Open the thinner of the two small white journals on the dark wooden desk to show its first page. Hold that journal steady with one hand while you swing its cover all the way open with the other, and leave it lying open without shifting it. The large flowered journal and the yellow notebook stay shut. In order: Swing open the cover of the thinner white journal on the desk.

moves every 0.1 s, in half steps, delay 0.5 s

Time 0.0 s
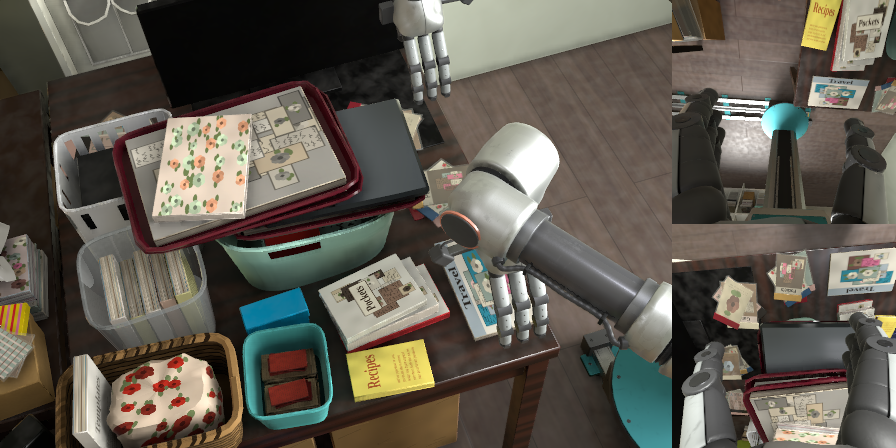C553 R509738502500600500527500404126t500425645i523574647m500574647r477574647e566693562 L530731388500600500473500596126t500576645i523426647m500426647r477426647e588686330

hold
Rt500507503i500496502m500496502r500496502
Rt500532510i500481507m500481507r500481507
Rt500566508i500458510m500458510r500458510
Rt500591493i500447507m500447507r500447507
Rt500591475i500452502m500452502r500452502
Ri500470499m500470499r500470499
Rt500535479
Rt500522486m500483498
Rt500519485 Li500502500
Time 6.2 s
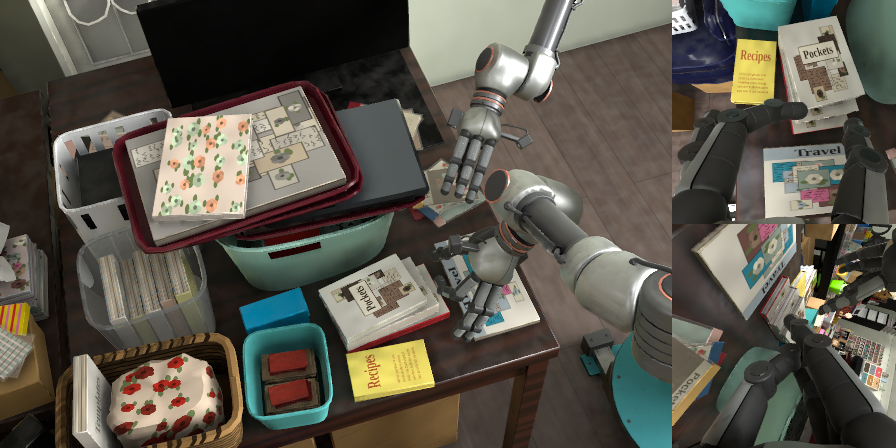C553 R526794478462542417509413452000t500522638i523509656m500530657r477509656e600736585 L517790423438578492486500599126t500576645i523511629m500426647r477426647e574706357

R474512468t500509492m500486498 L479518502501502496500
R485506483t500511492 L489508502
Rt500509493m500485497 L496502501
Rt500511492m500484497 L500500500
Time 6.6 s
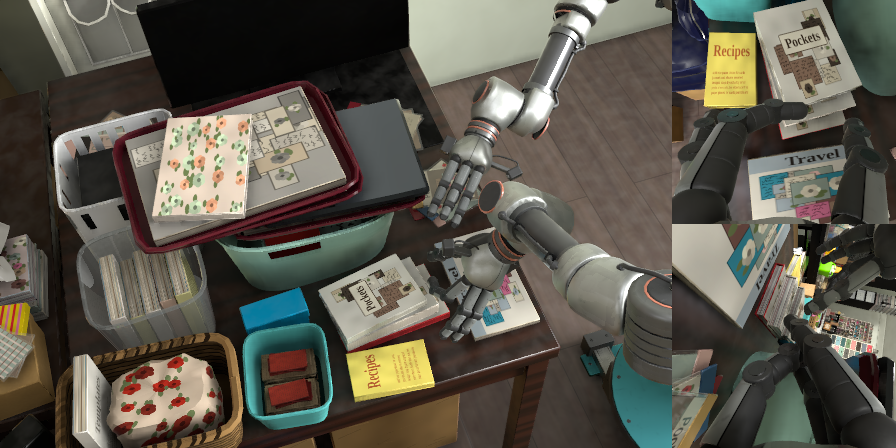C553 R518802470454530416507407463000t500521638i523509656m500532658r477509656e602759576 L513799428437578497494498600126t500576645i523511629m500426647r477426647e573713360

Rt500509493m500487498
Rt500510492m500488499 L500500500
Rt500508493m500488500 L488506500
R498498498t500508492 L478512499
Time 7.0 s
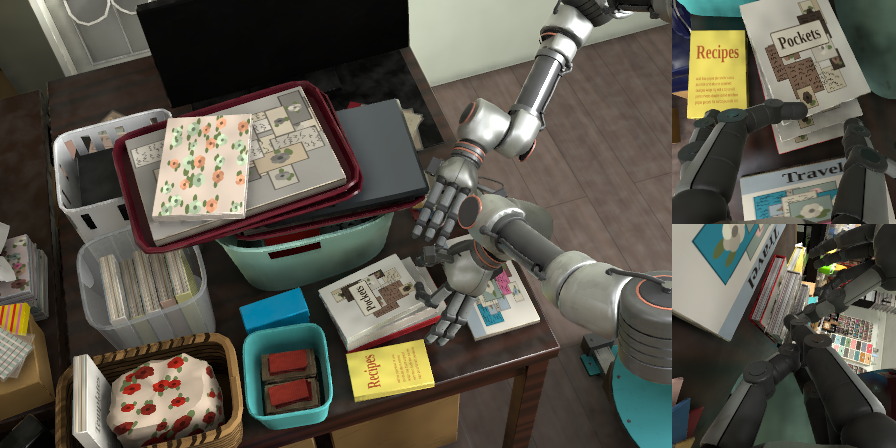C553 R512806463453529416507407463000t500522638i523509656m500531657r477509656e596765570 L509804429440580499496498600126t500576645i523511629m500426647r477426647e573717363

Rt500508492m500486499 L476514499
Rt500507493m500486499 L480512498
R500498498t500508492m500485498 L486508497
Rt500508493m500487499 L491504496
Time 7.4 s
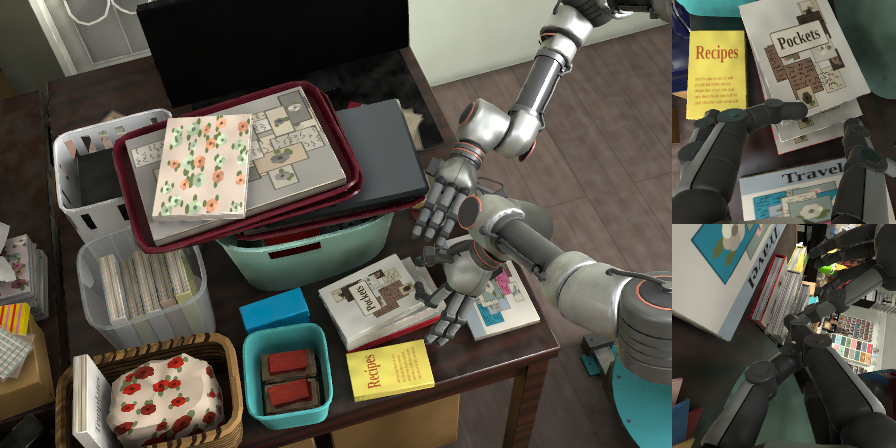C553 R512805463453529417507407463000t500524637i523509656m500532656r477509656e596765570 L508804429440580499496498600126t500576645i523511629m500426647r477426647e573717363

R498498498t500511491m500485498 L493500496500500500500
Rt500508494m500488498 L496496499
R498498500t500509493m500487498 L498492500499500504500
R500498498t500507494m500487499 L500490500500500508500
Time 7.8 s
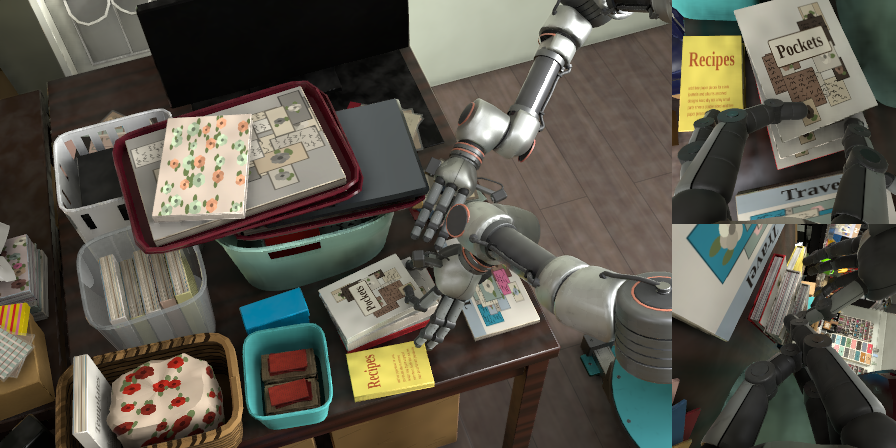C553 R512805462453529417507407463000t500523637i523509656m500532657r477509656e596765570 L504807428440580499496498600126t500576645i523511629m500426647r477426647e573720364

R500498498t500508493 L502488498500500512500
R498498498 L502486498499500514500
Rt500507494 L501484496500500512500
Rt500508493 L501482496500498512500
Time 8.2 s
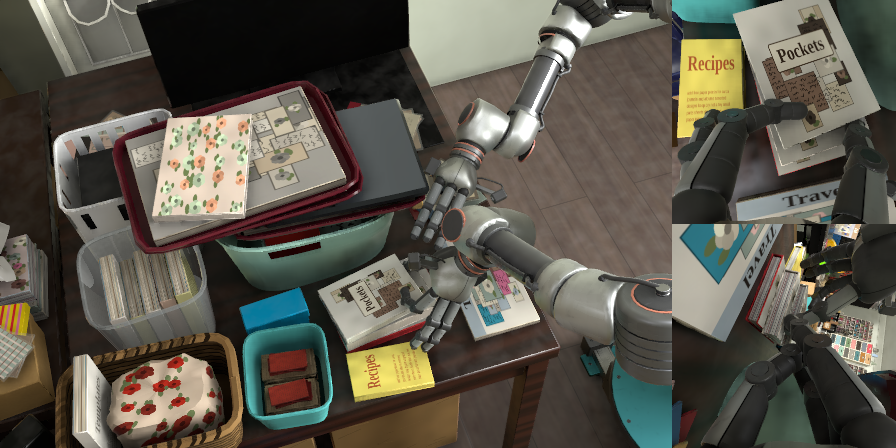C553 R512805462453529417507407463000t500524637i523509656m500532656r477509656e595765570 L503807428440580499496498600126t500576645i523511629m500426647r477426647e573720364

R500498498 L503480496500498512500
R499498496t500510491 L503480495500500512500
R488500489t500507494m500483497 L504480493500500512500
R478502479m500486498 L504482491500500510500
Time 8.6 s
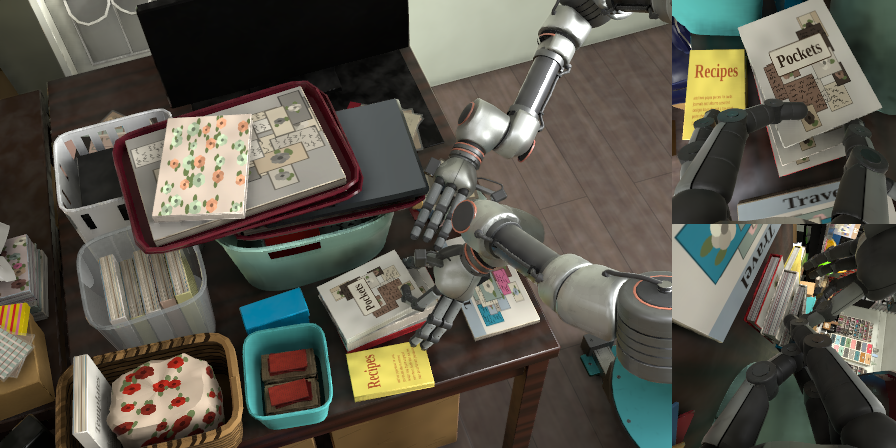C553 R512804462454529416507407463000t500524637i523509656m500532656r477509656e595765570 L503804428433575499497498600126t500576645i523511629m500426647r477426647e573718363

R471502472t500508494m500487499 L502482490500500508500
R468502469t500506494 L504484489501500506500
R468502469t500508493 L504484489
R471502472t500507493 L504486489
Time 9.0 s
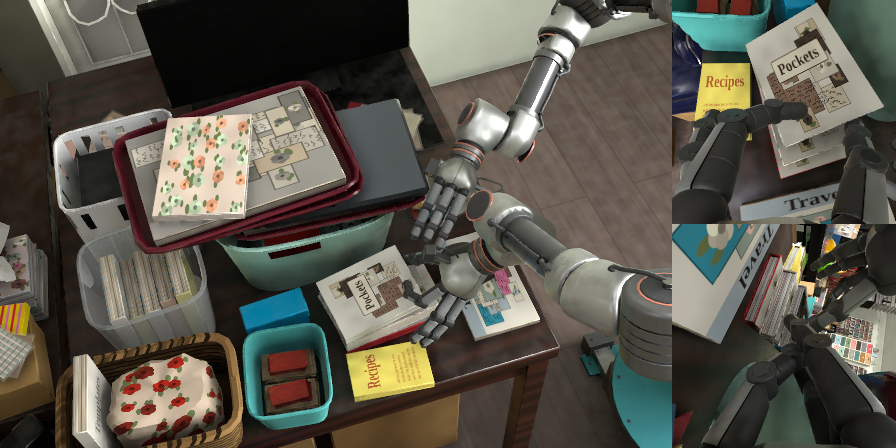C553 R511804461454529416507407463000t500524636i523509656m500532656r477509656e594766569 L503799426426567499496498600126t500576645i523511629m500426647r477426647e573714362

R480506479t500506494 L502488490
R488508487t500507494 L502490492
R497512495 L501494494
R500512500t500507494 L501496496e500492502
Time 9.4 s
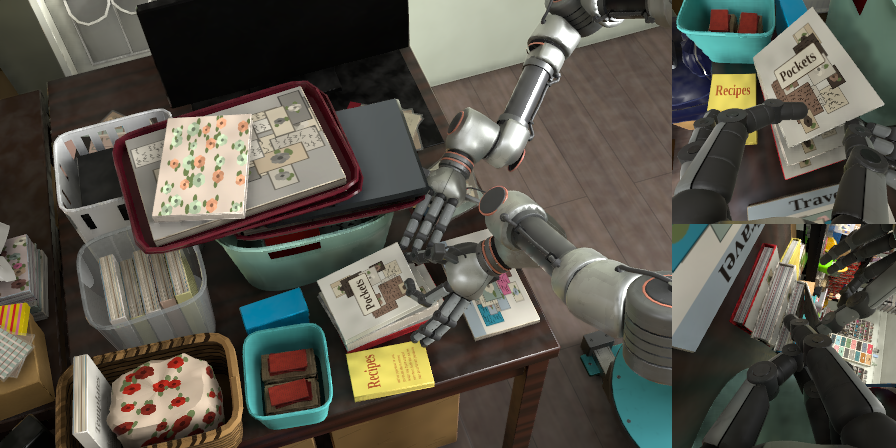C553 R506804456454529416507407464000t500525636i523509656m500533656r477509656e589767565 L504796425423563499497497600126t500576645i523511629m500426647r477426647e573713360

R502512502t500508493 L501496496
R501512504t500506495r500500499
Rr500499500
Rt500508493i500501500r500496499
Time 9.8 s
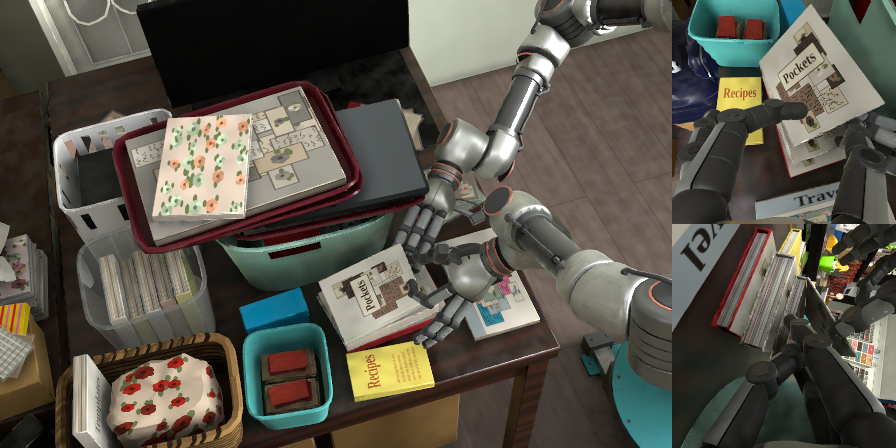C553 R501806451454529416507407464000t500524636i523509656m500532656r477509656e584769560 L505793422422563499497497600126t500576645i523511629m500426647r477426647e574710357

hold
Rt500506494i500499500
Rt500508493i500498499r500493498 L500500498
Rt500506495i500497499r500492498 L501500494
